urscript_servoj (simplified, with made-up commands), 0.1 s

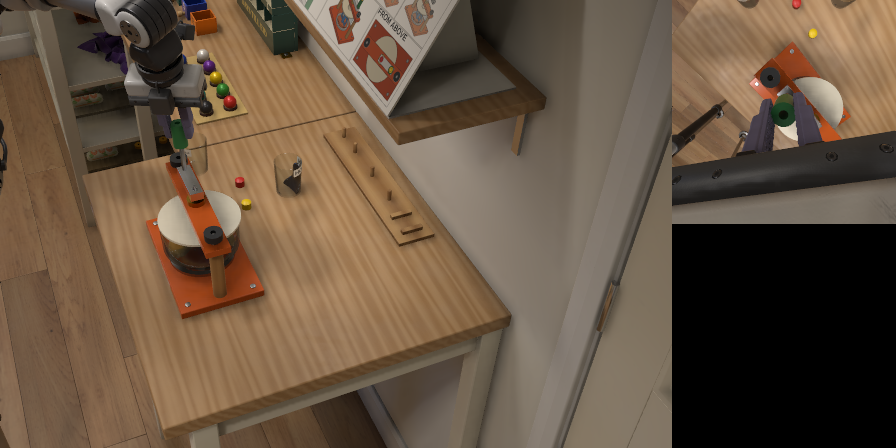R joints -80 104 67 136 74 98 60, 566 75 226, 13 15 -98, 87 -48 5, 22. Torso joints 664. Base. Camera 344 -1037 1028, 30 68 -67, 92 -40 2
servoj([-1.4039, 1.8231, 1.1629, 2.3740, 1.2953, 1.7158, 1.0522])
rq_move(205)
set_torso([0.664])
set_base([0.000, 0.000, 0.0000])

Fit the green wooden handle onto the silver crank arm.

servoj([-1.4005, 1.8082, 1.2022, 2.3923, 1.3318, 1.6967, 1.0405])
rq_move(252)
set_base([0.000, 0.000, 0.0003])
